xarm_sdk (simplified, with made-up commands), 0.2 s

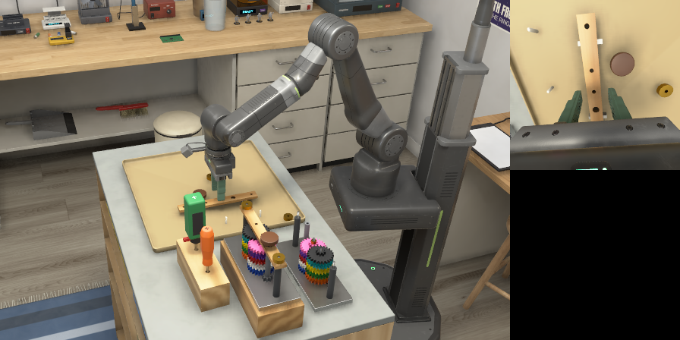R 552 165 56, 0 0 -100, 23 -97 0, 42. Base. Camera 657 1629 1084, -12 -83 -55, -99 12 3
arm.set_servo_cartesian([552.3, 165.0, 55.9, 179.9, 0.1, 13.2])
arm.set_gripper_position(327)
base.move(0.0, 0.0, 0.0)

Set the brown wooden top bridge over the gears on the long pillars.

arm.set_servo_cartesian([552.2, 165.0, 55.9, 180.0, 0.0, 13.0])
base.move(0.0, 0.1, 0.0)
